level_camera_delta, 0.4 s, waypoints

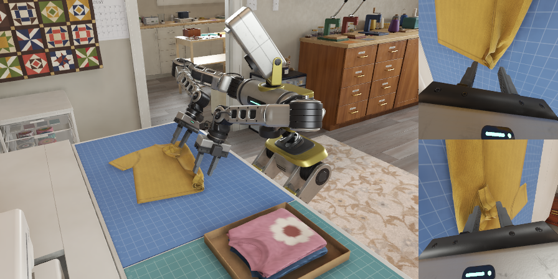R -152 576 1228, -49 79 -37, -64 -62 -46, 35. L -40 564 971, -38 92 -13, 86 40 31, 46. Base. Camera 1395, -1 42 91, 100 3 0

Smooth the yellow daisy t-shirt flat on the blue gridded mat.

R500506500499493504500 L500504500499507503498 B500500500
